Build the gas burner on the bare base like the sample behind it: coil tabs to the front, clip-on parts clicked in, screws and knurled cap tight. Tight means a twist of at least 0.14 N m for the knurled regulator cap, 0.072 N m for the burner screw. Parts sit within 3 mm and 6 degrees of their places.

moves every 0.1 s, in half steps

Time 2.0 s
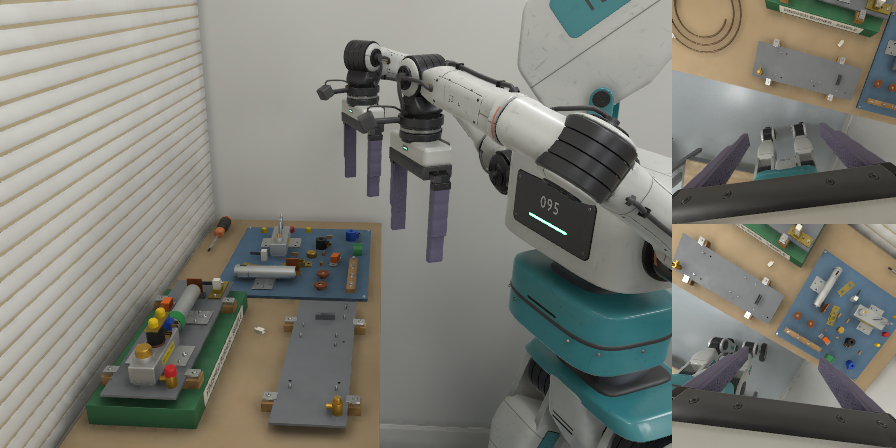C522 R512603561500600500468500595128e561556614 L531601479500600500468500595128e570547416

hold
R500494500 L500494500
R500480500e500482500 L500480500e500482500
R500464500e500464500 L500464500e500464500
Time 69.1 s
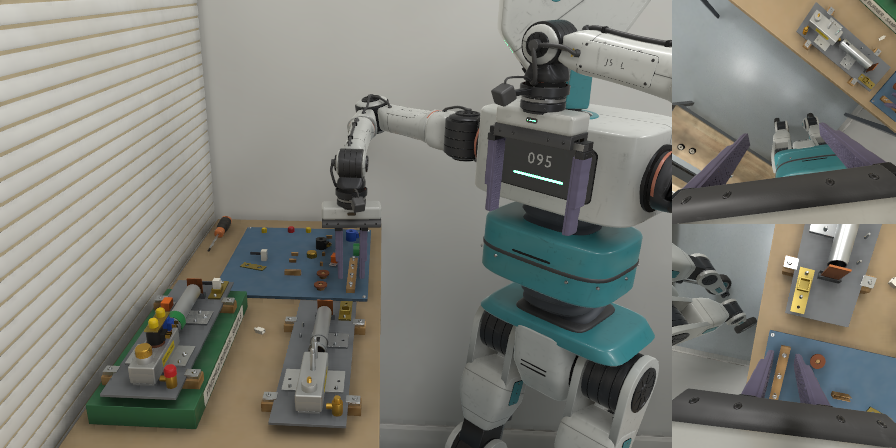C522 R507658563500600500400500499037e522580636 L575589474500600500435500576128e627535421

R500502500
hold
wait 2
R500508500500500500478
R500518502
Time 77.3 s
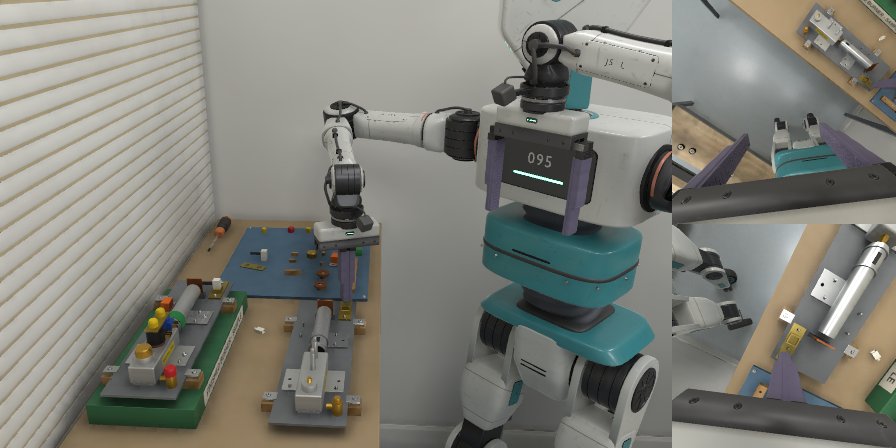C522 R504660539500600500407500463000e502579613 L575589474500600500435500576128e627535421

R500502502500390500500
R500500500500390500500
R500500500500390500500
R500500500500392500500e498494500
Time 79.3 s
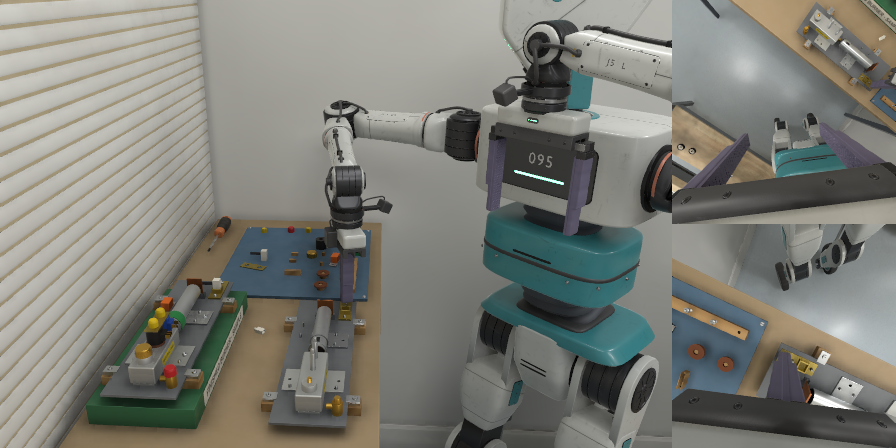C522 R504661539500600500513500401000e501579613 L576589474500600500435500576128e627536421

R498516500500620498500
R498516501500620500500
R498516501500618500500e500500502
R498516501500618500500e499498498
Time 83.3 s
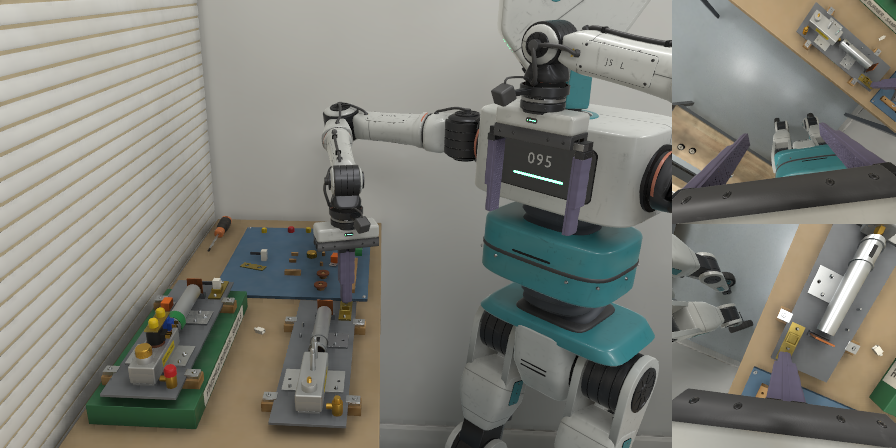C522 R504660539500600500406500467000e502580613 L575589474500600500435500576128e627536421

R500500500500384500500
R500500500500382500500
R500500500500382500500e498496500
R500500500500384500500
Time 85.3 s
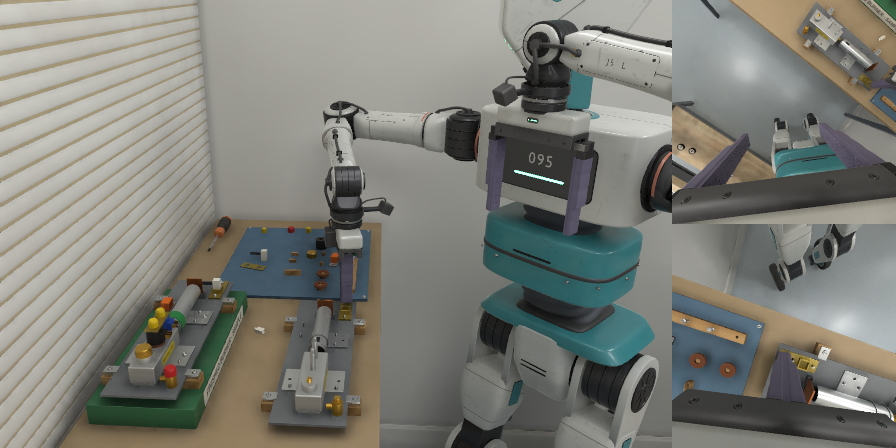C522 R504661539500600500501500400000e501580613 L575589474500600500435500576128e627536421

R500516500500620500500e499504498
R500516500500618500500
R500516500500618500500
R500516500499618498500
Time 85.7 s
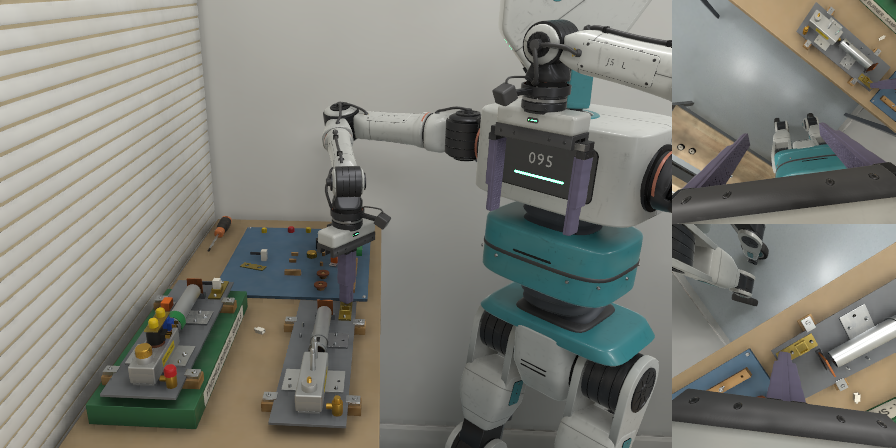C522 R504661539499600500425500434000e501580613 L575589474500600500435500576128e627535421

R500516500499618498500
R500516500500618500500
R498516501500618500500e499500498
R498516501500618498500
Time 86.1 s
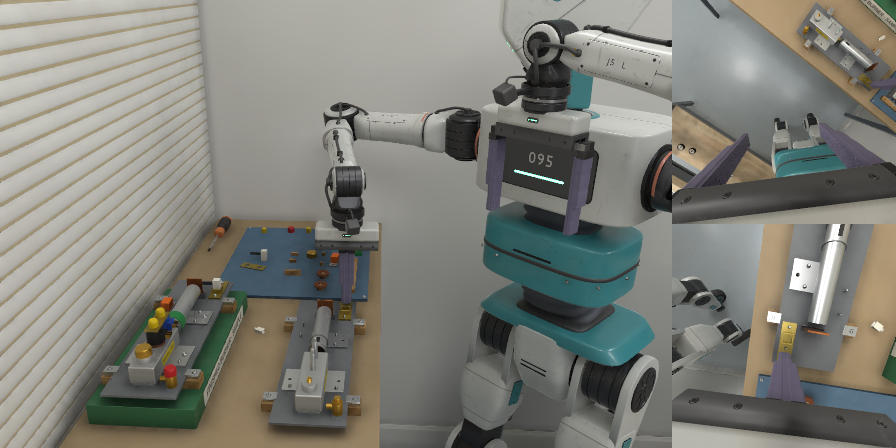C522 R504661539499600500401499514000e502581613 L576589474500600500435500576128e627535421

R498516501500620498500
R500516502500620500500
R500516502500618500500
R500516502500618498500
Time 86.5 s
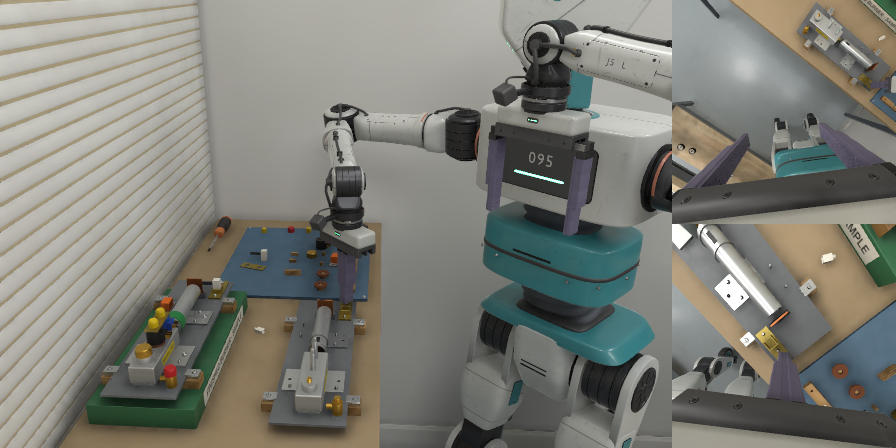C522 R504661539500600500447500585000e502581613 L575589474500600500435500576128e627535421

R500516502500620498500e498498500
R500516502500618500500
R500516502500618500500
R500516502500618498500
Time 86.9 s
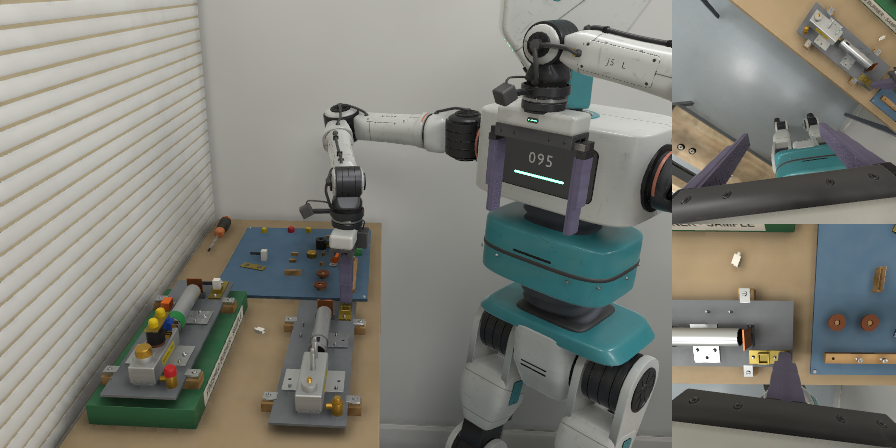C522 R504661539499600500530500595000e502581613 L575589474500600500435500576128e627535421

R500516502500618498500
R500516502500608500500
R500516502500592500500
R500516502500556500500
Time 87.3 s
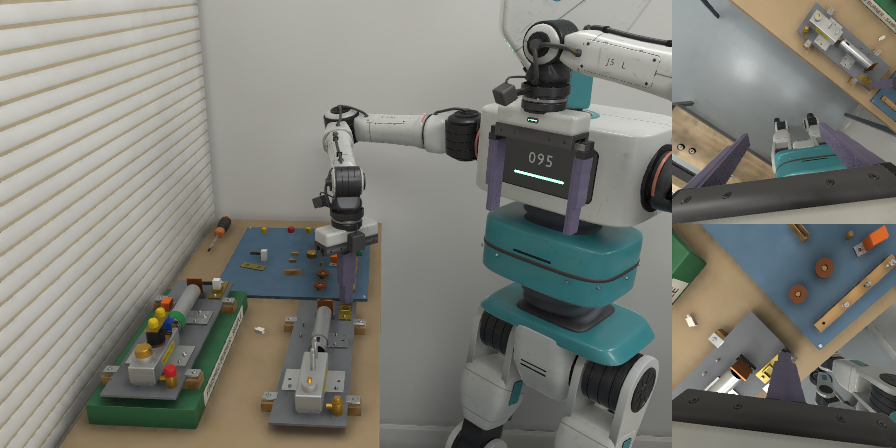C522 R504661539500600500585500552000e502582613 L575589474500600500435500576128e627535421

R500516502500522498500
hold
hold
R500504502500502500500
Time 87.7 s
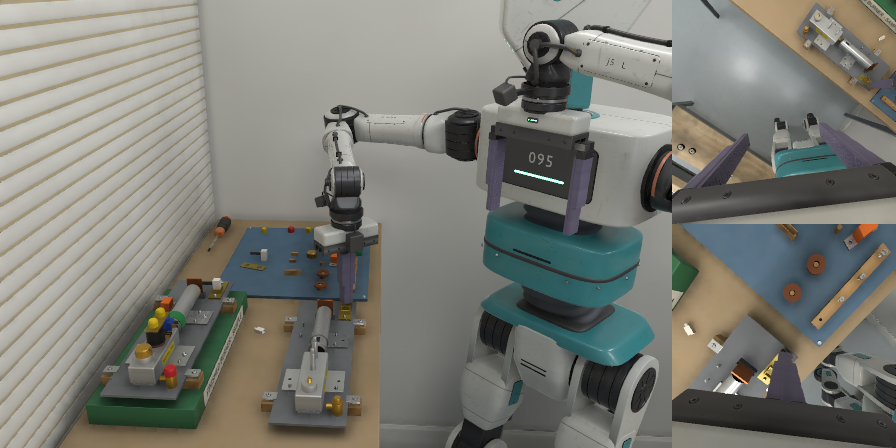C522 R504661539500600500587500549000e502582613 L575589474500600500435500576128e627535421

R500496502500496500500
R500494502500464500500e500490502
R500496500500428500500
R500498498500402500500
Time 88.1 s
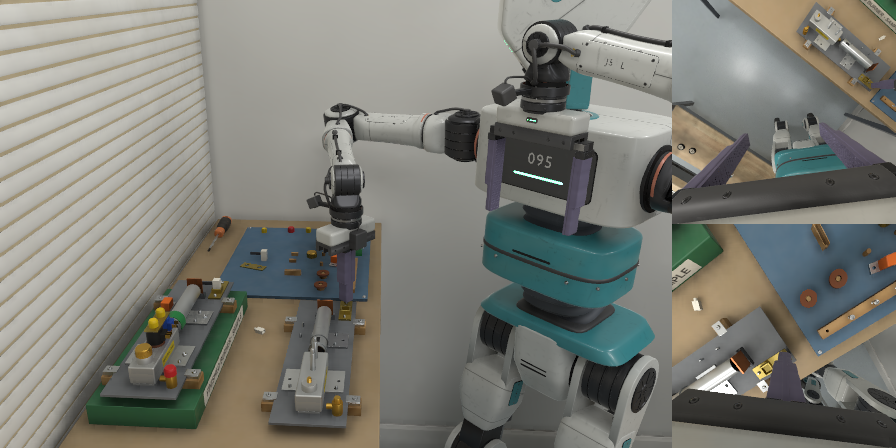C522 R504660539500600500564500576000e502581613 L575589474500600500435500576128e627536421

R500500498500390500500
R500502500500384500500
R500502502500382500500
R500500500500384500500e500496502
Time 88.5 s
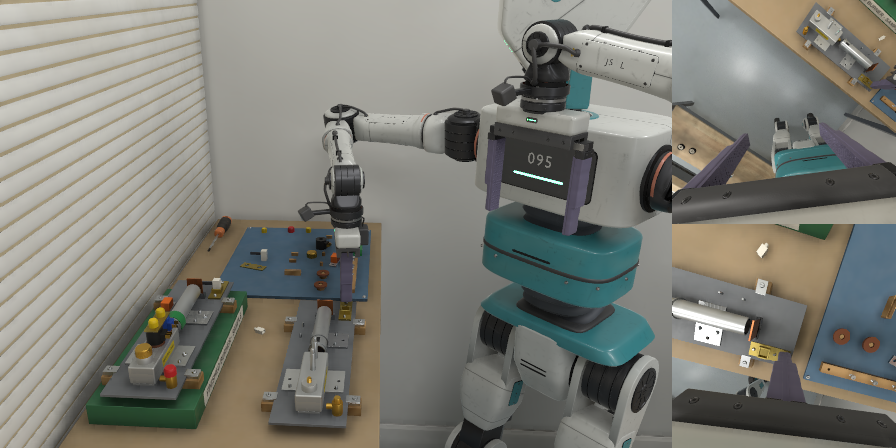C522 R504660539500600500483500599000e502582613 L575589474500600500435500576128e627536421

R500500500500384500500
R500500500500384500500
R500502500500384500500
R500502500500384500500e498494500
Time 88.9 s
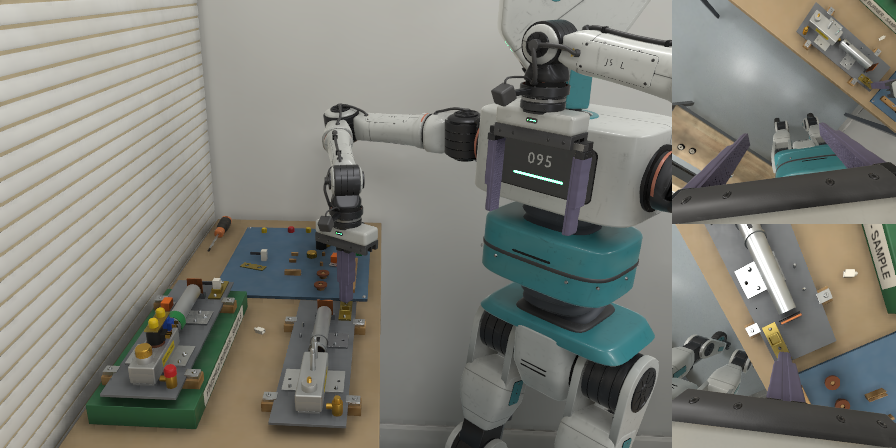C522 R504660539500600500414500551000e502581613 L575589474500600500435500576128e627535421

R500500500500382500500
R498500500500382500500
R500502500500384500500
R500500500500384502500
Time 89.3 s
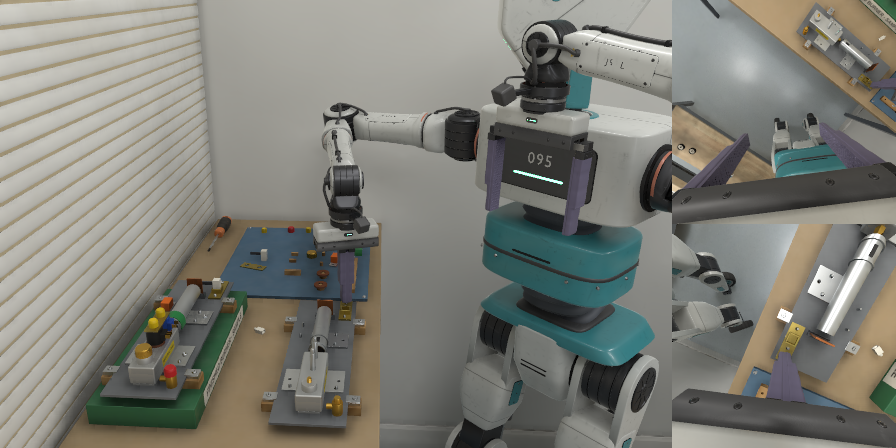C522 R504660539500600500406500467000e502581613 L575589474500600500435500576128e627535421

R500500500500384502500
R500500500500384500500e498494500
R500500500500384500500
R500500500500382500500
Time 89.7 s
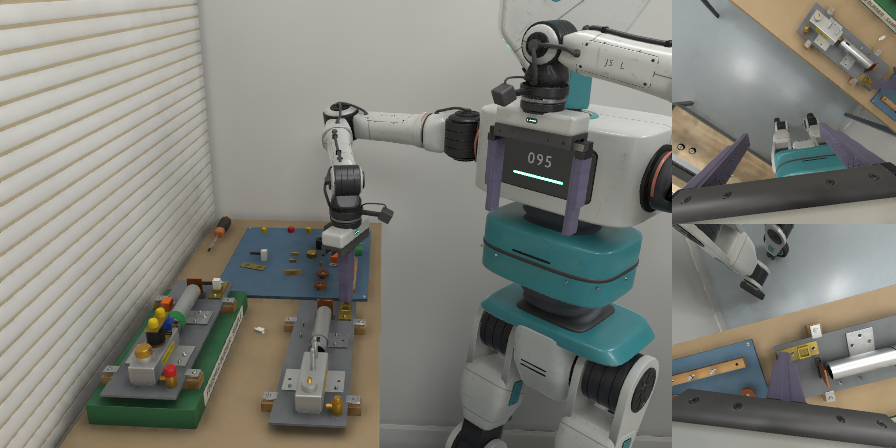C522 R504660539500600500465500406000e502580613 L575589474500600500435500576128e627536421

R500502500500382500500
R500500500500384500500
R500500500500384500500e498494500
R500500500500384500500
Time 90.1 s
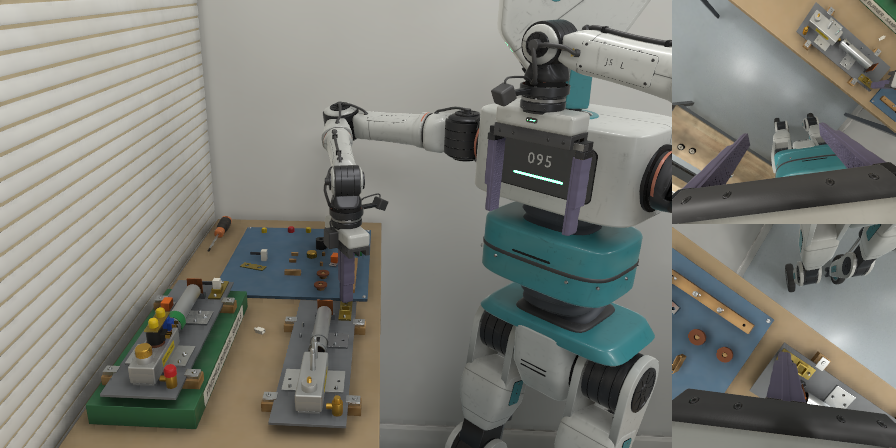C522 R504660539500600500549500413000e502580613 L575589474500600500435500576128e627535421

R498500500500386500500
R500500500500394500500
R500502500500410500500
R500510500500450500500
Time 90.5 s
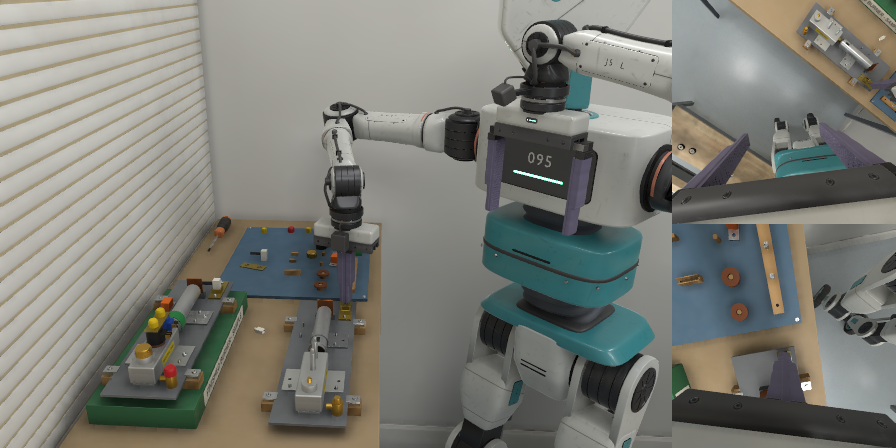C522 R504661539500600500594500466000e501580613 L575589474500600500435500576128e627535421

R500518500500494500500
R500516500500542500500
R500516500500576498500e498502500
R500516500499600498500e500500500
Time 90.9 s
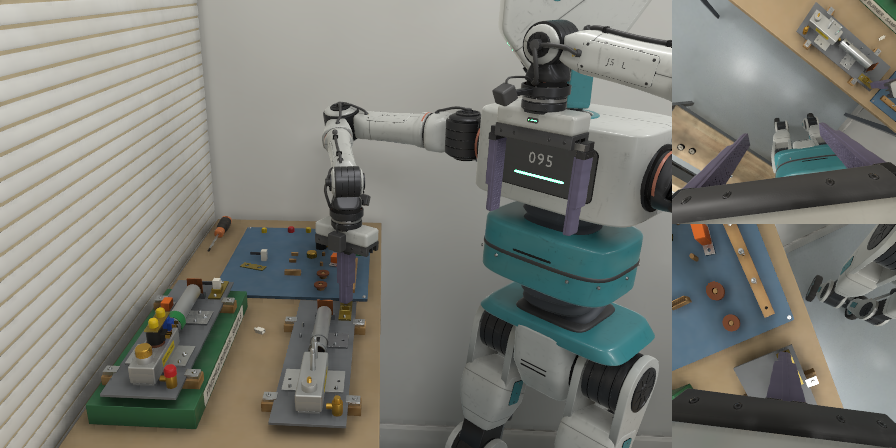C522 R504661539500600500576500436000e501580613 L575589474500600500435500576128e627535421

R500516500500612500500
R500516500500618500500
R500516500500618500500
R500516500498618500500
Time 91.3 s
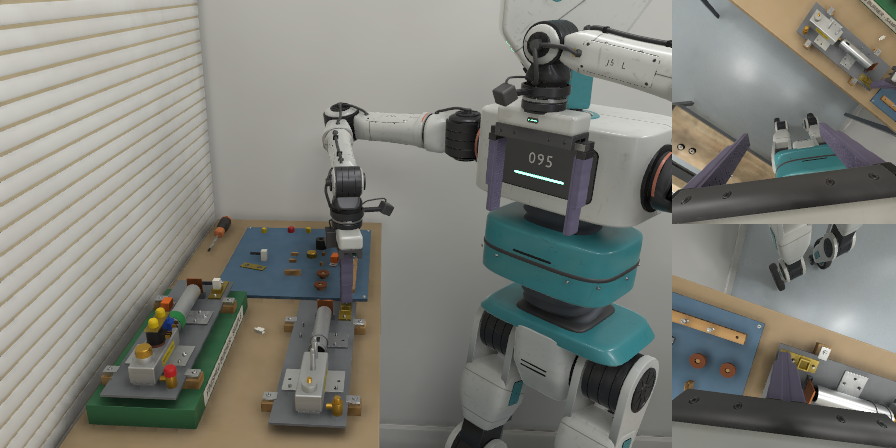C522 R504661539499600500502500400000e501581613 L575589474500600500435500576128e627536421

R500516500498618500500e500500500
R500516500500620498500
R498516500500620498500
R498516500500618498500
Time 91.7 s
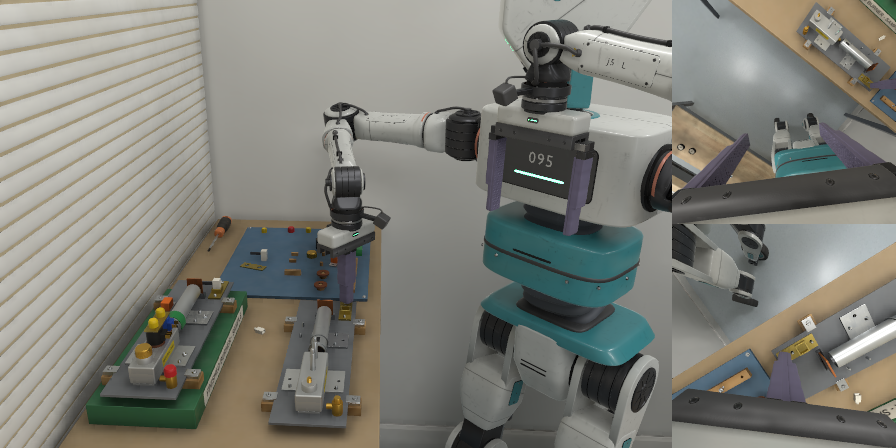C522 R504661539500600500425500434000e501581613 L575589474500600500435500576128e627535421

R498516500500618500500
R498516500500618500500
R498516501500618500500e499500498
R498516501500618500500e500498502
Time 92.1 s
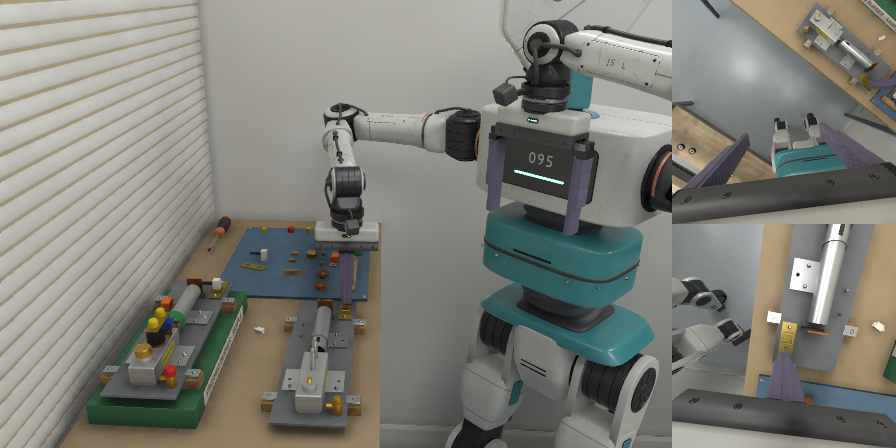C522 R504661539500600500401500514000e501581613 L576589474500600500435500576128e627536421

R498516501500620500500e500500502
R498516501500620500500
R498516501500618498500
R498516501500618498500
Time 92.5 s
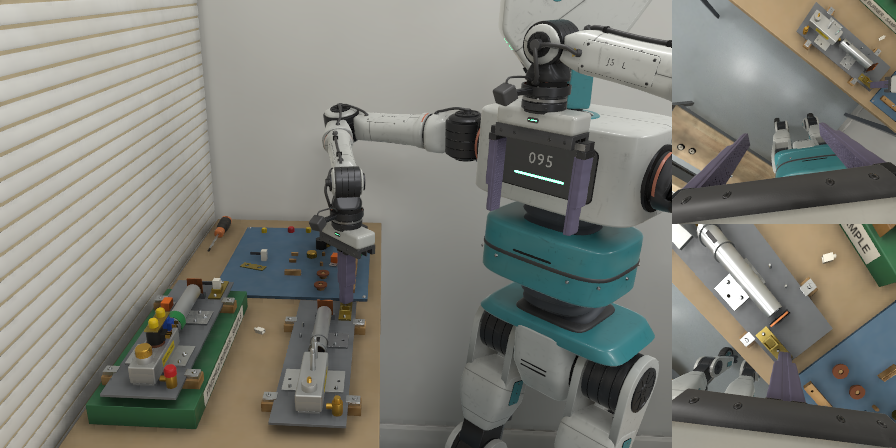C522 R504661539500600500447500585000e501581613 L576589474500600500435500576128e627536421

R500516502500618500500
R500516502500618500500
R500516502500620500500
R500516502500620498500e499500498
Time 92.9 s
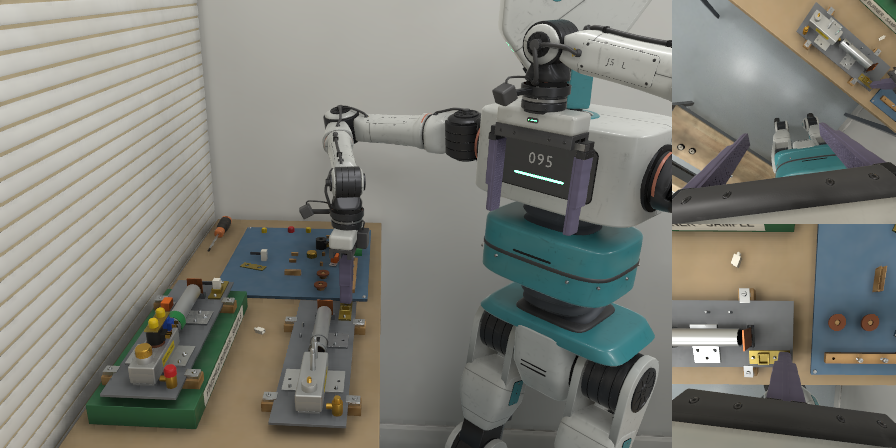C522 R504661539499600500531500595000e502582613 L575589474500600500435500576128e627536421

R500516502500616498500
R500516502500608500500
R500516502500592500500
R500516502500556500500
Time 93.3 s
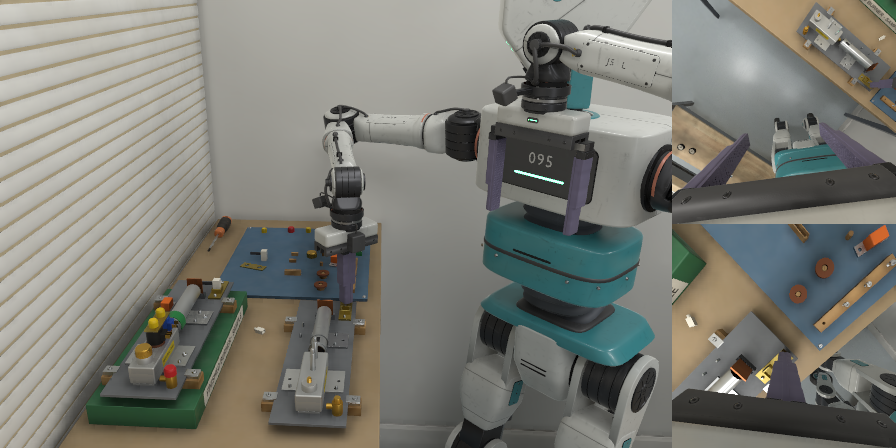C522 R504661539499600500585500552000e502582613 L575589474500600500435500576128e627535421

R500516502500522498500
hold
hold
R500504502
R500496502500496500500
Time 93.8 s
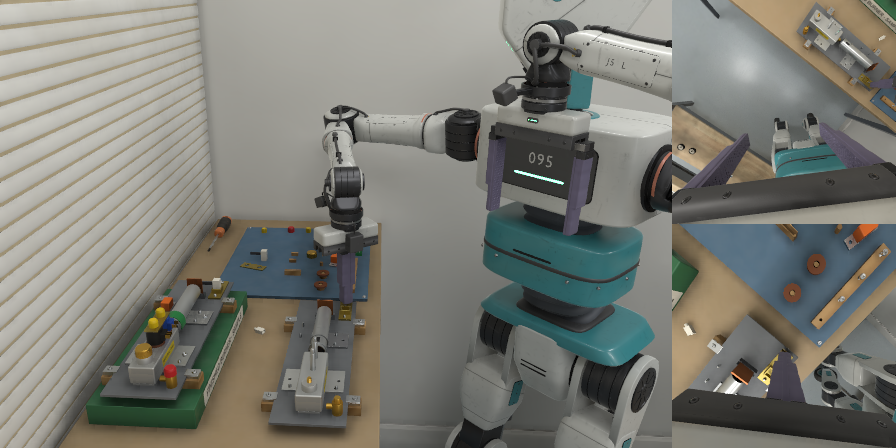C522 R504661539500600500587500548000e502582613 L575589474500600500435500576128e627536421

R500494502500464500500
R502496500500428500500
R502500500500402500500
R500500498500388500500e498494500
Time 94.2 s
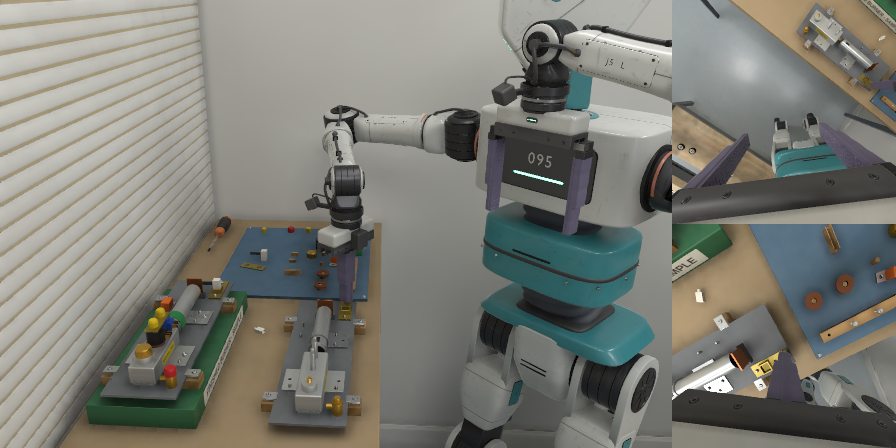C522 R504660539500600500556500583000e502582613 L575589474500600500435500576128e627535421

R498500500500384500500
R500500500500384500500
R500502500500384500500
R500502500500384500500
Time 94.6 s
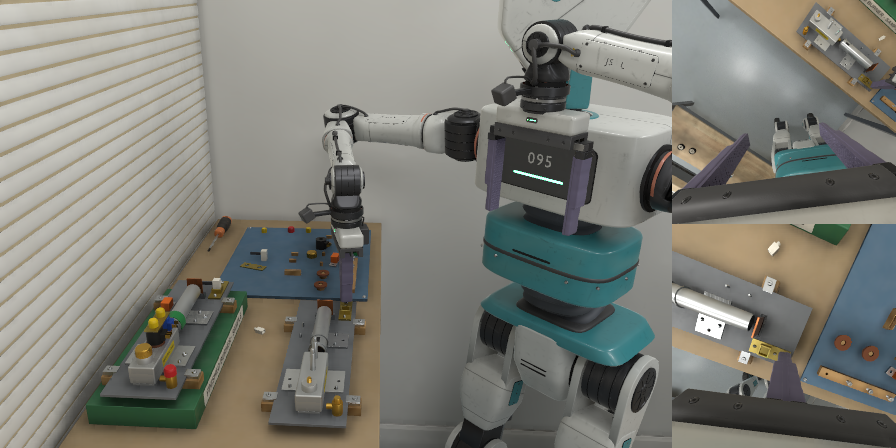C522 R504660539500600500473500596000e502582613 L575589474500600500435500576128e627535421

R500500500500384500500e499494498
R500500500500384500500
R500500500500382500500
R500502500500382500500
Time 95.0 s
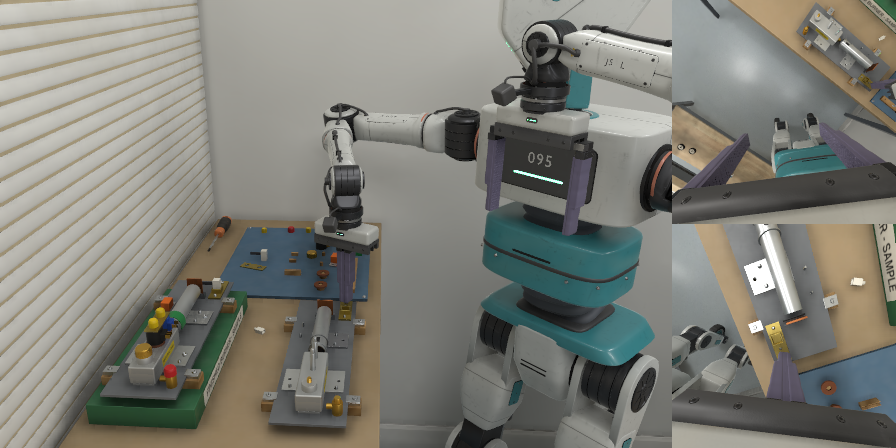C522 R504660539500600500409500541000e502581613 L575589474500600500435500576128e627535421

R500500500500384500500
R500500500500384500500e498494500
R500500500500384500500
R498500500500384502500
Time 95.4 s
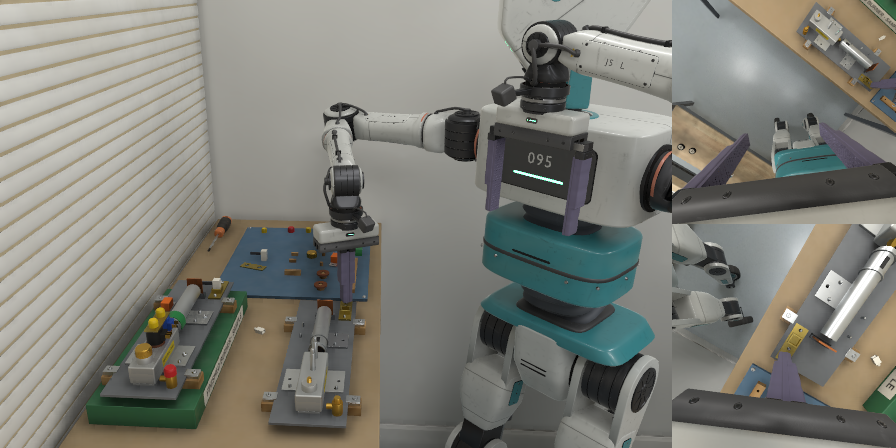C522 R504660539500600500410500457000e502581613 L575589474500600500435500576128e627536421

R500502500500384500500
R500502500500384500500
R500500500500382500500
R500500500500382500500e498494500
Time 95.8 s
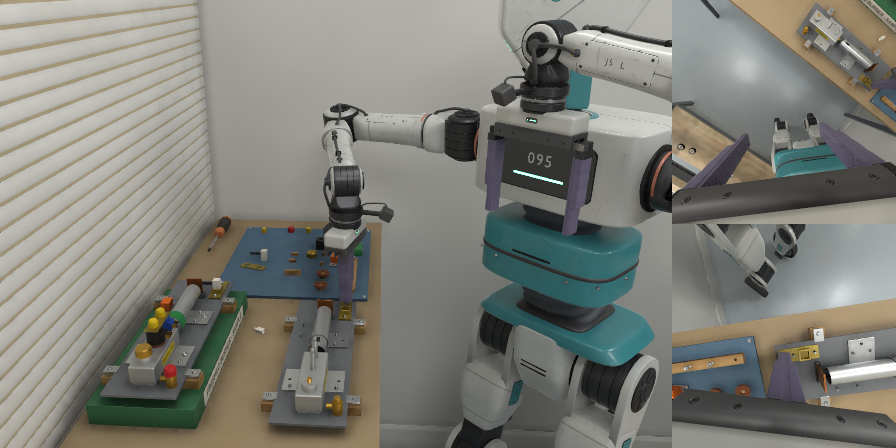C522 R504660539500600500475500403000e502581613 L575589474500600500435500576128e627535421

R500500500500384500500
R500500500500384500500
R500500500500384500500
R500500500498386500500
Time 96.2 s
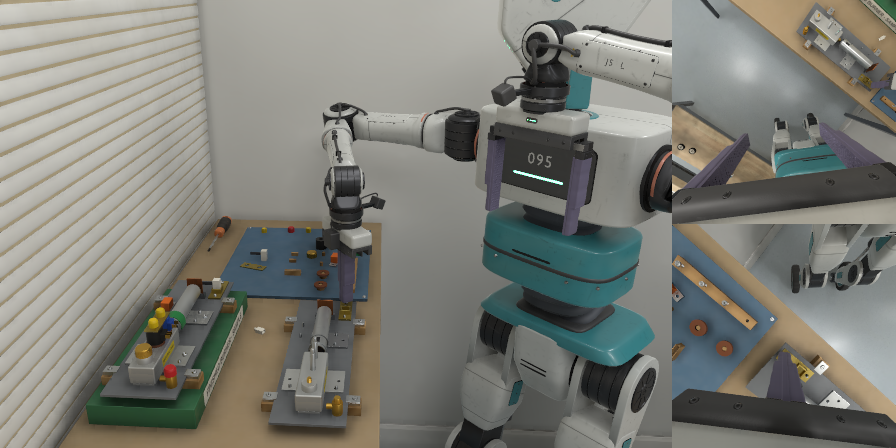C522 R504660539500600500558500419000e501581613 L575589474500600500435500576128e627536421

R500500500498394500500e501494504
R500502500500410500500
R500510500500450500500
R500518500500494500500
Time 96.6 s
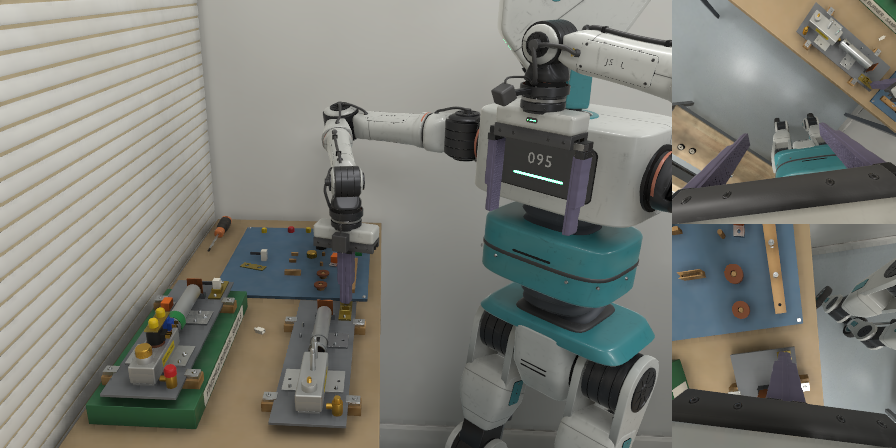C522 R504661539500600500595500468000e502580613 L575589474500600500435500576128e627535421

R500516500500540500500
R500516500500576500500
R500516500500600498500
R500516500500614498500
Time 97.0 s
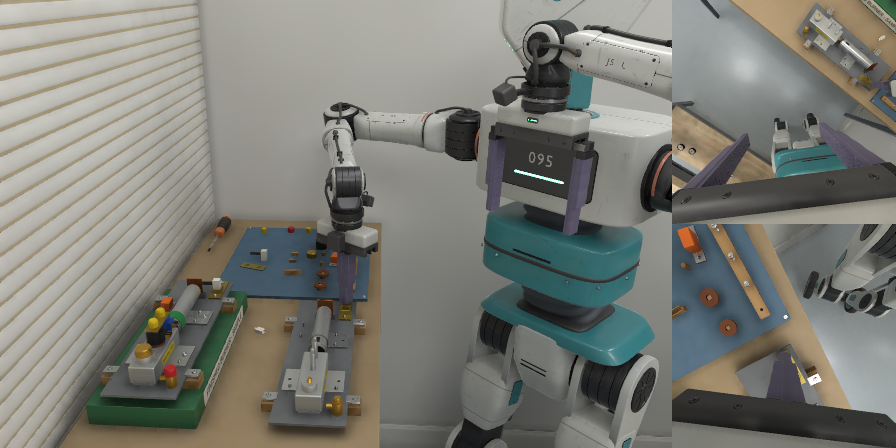C522 R504661539500600500570500428000e502581613 L575589474500600500435500576128e627535421

R500516500500618498500e498502500
R500516500500618500500
R500516500500618500500
R500516500500618500500
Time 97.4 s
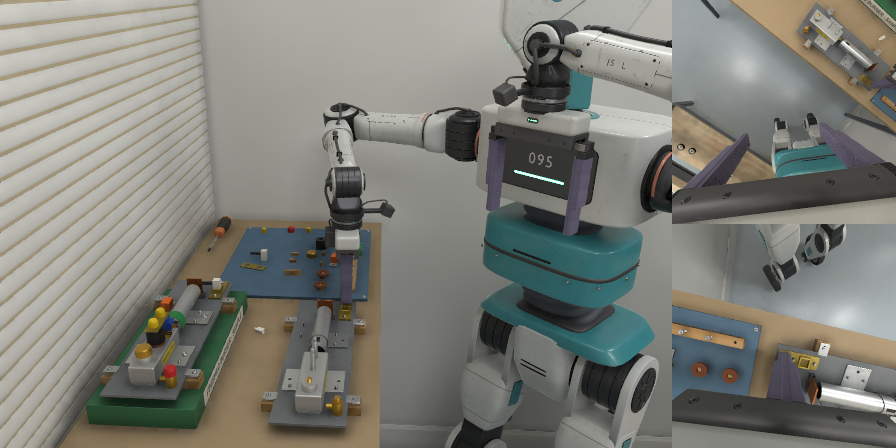C522 R504661539500600500491500400000e501581613 L575589474500600500435500576128e627536421

R500516500500620500500
R500516500500620500500e498500500
R500516500498618500500e500500498
R500516500499618498500e500500500
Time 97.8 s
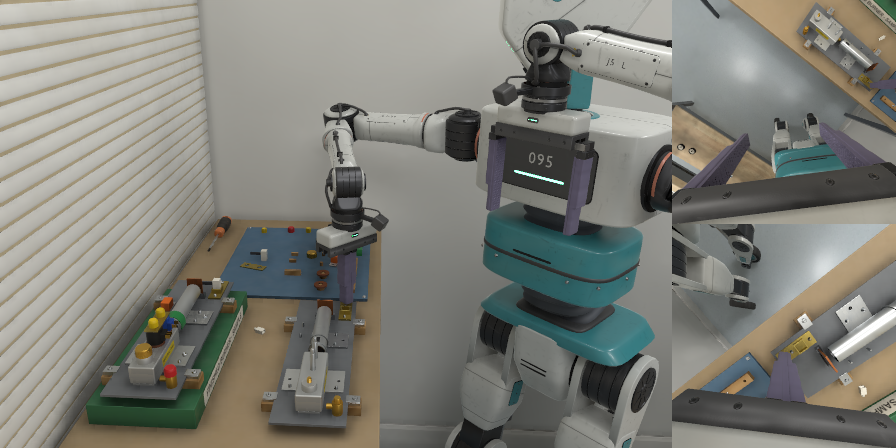C522 R504661539499600500418499443000e502581613 L575589474500600500435500576128e627535421

R500516500499618498500
R498516501500618498500
R498516501500618498500
R500516502500620500500
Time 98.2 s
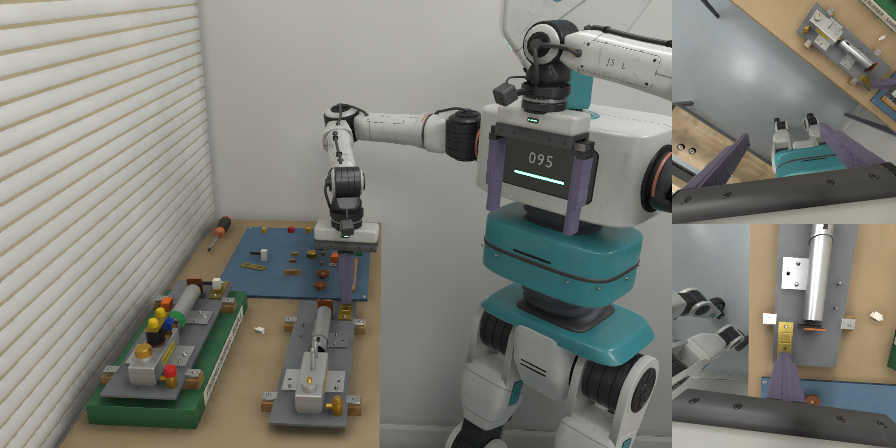C522 R504661539500600500403500525000e502581613 L576589474500600500435500576128e627536421

R500516502500620500500
R500516502500618498500
R500516502500618498500e499502498
R500516502500618498500e499498498
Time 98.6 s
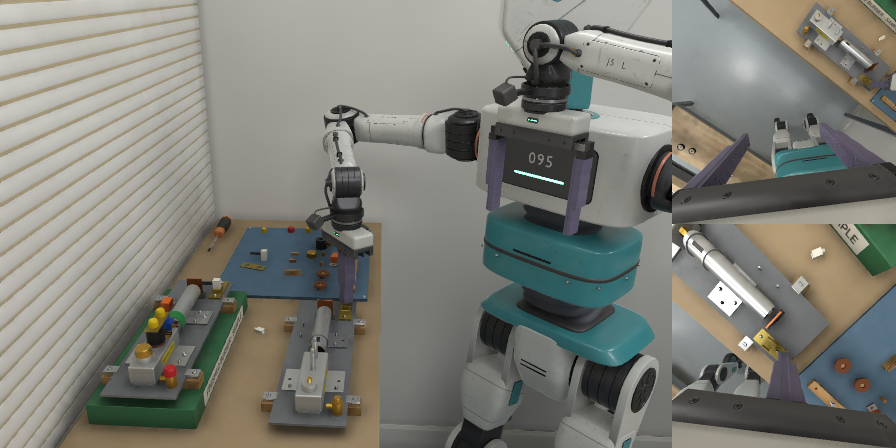C522 R504661539500600500457500590000e502582613 L575589474500600500435500576128e627536421

R500516502500618498500
R500516502500620498500
R500516502500620500500
R500516502500616500500
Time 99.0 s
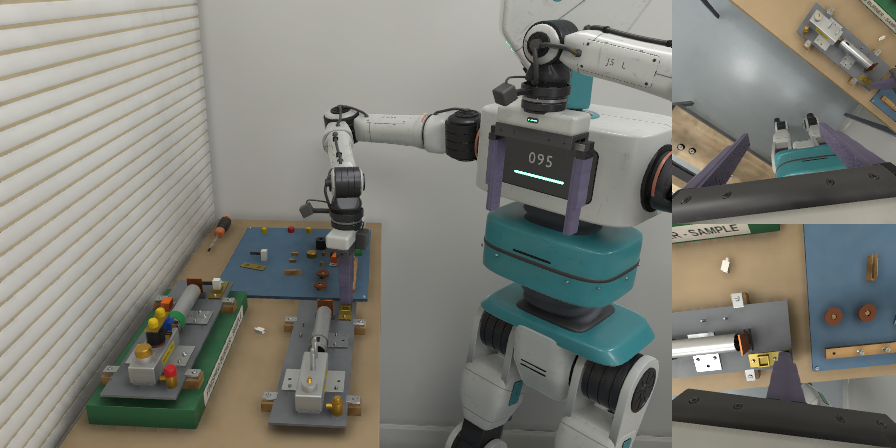C522 R504661539500600500541500591000e502582613 L575589474500600500435500576128e627535421

R500516502500608498500
R500516502500592498500
R500516502500556500500
R500516502500522500500
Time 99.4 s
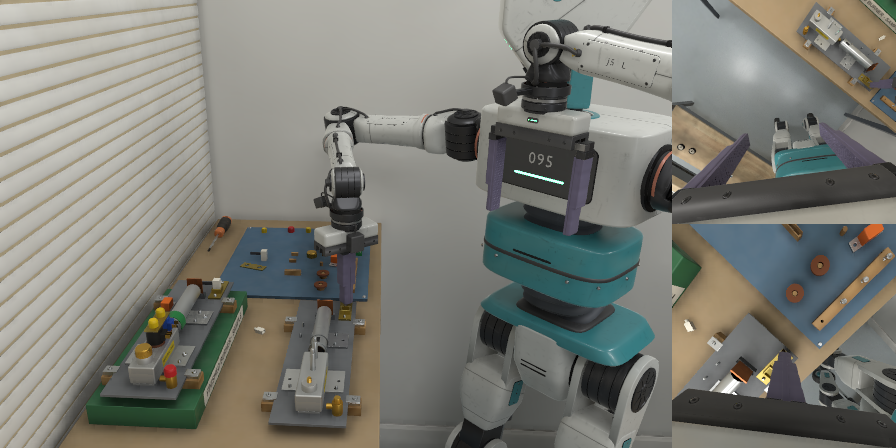C522 R504661539500600500587500550000e502583613 L575589474500600500435500576128e627535421

hold
hold
R500504502
R500496502500494498500
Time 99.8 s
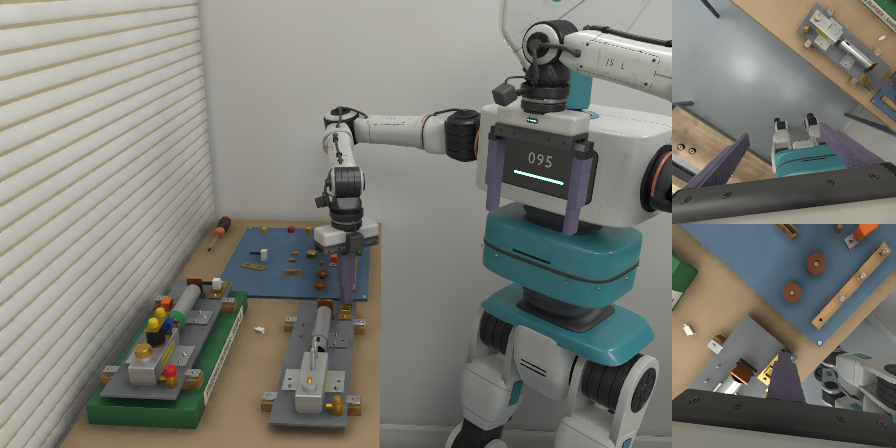C522 R504661539500600500587500549000e502583613 L575589474500600500435500576128e627536421

R500494500500464500500e499490498
R500496500500428500500
R500500500500402500500
R500502500500390500500
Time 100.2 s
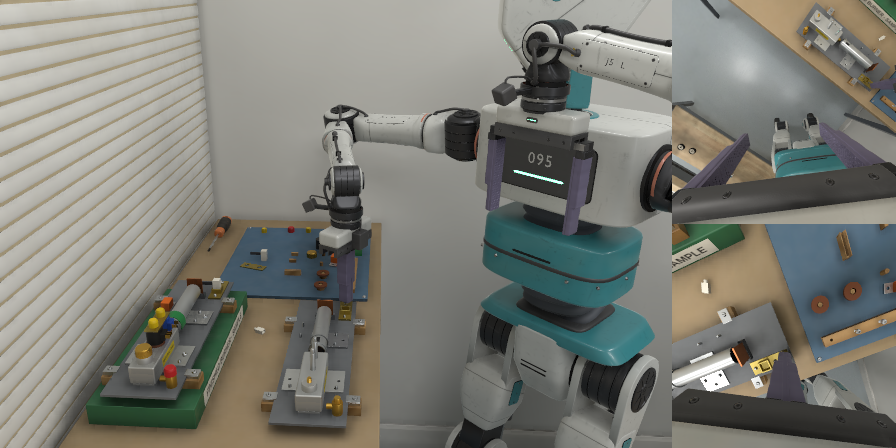C522 R504661539500600500547500588000e502582613 L575589474500600500435500576128e627535421

R500500500500384500500
R500500500500384500500
R500500500500384500500
R500500500500384500500e499496498
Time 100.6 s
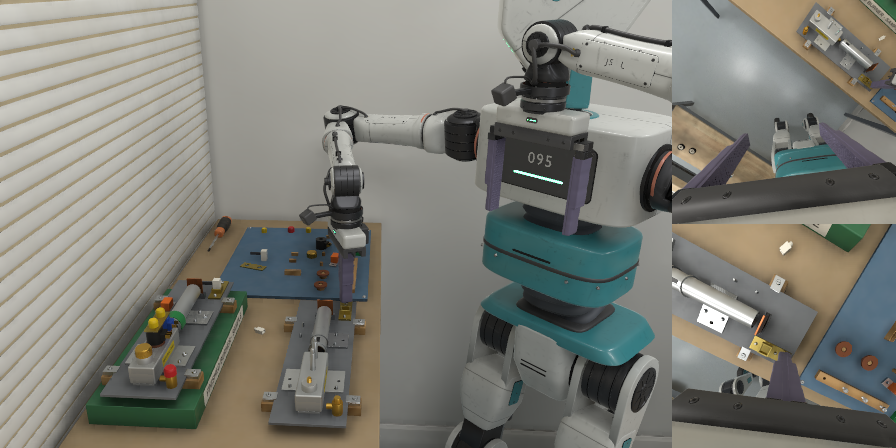C522 R504660539500600500463500593000e502582613 L575589474500600500435500576128e627535421

R500500500500384500500
R500500500500382500500
R500502500500382500500
R500502500500384500500e498494500
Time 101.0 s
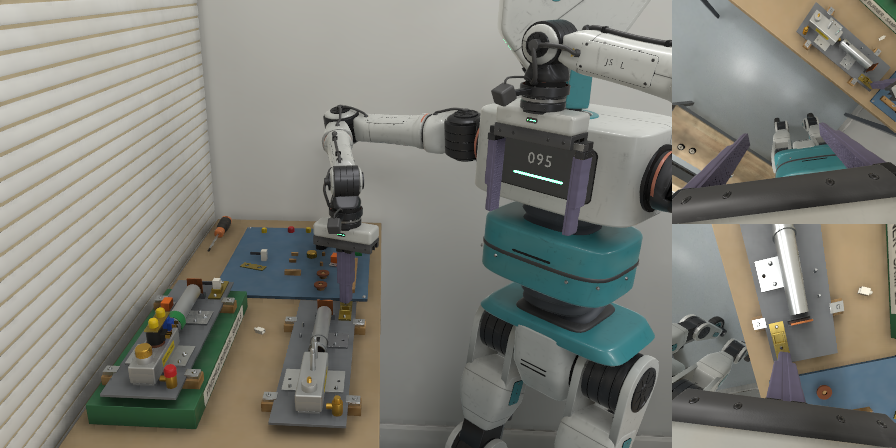C522 R504661539500600500405500531000e502582613 L575589474500600500435500576128e627535421

R500500500500384502500
R500500500500384502500
R500502500500384500500
R500500500500384500500
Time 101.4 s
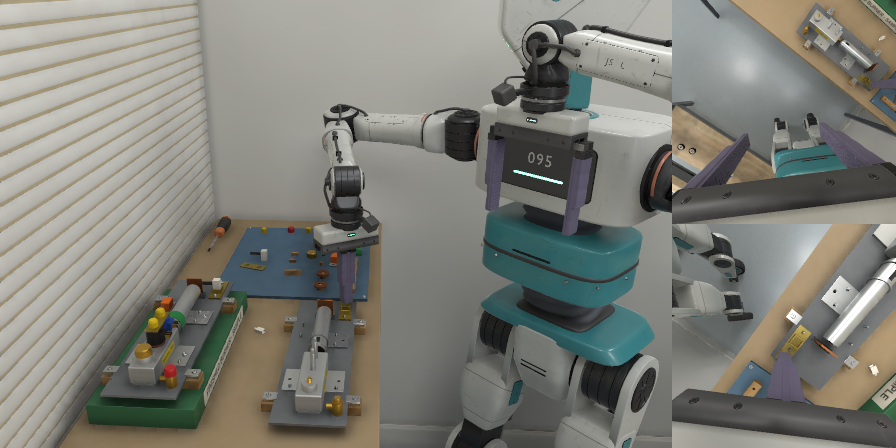C522 R504661539500600500415500447000e502581613 L575589474500600500435500576128e627535421

R500500500500382500500
R500500500500382500500e499496498
R500500500500384500500
R500500500500384500500
